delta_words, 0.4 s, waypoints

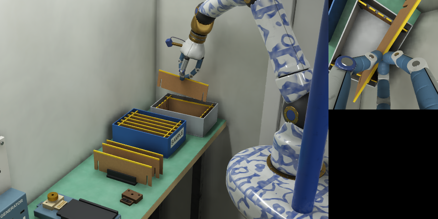R 81 625 1597, -26 96 12, 43 0 90, 0, tips 0 -10 146, 5 5 146, -6 4 146. Base. Camera 808, 1 43 90, 100 -2 0

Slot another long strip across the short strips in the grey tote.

R right 20 down 40 away 1 tipnear 2 ccw 1 tipright 3 close 1t499511494i486490490m513492491 B500500500
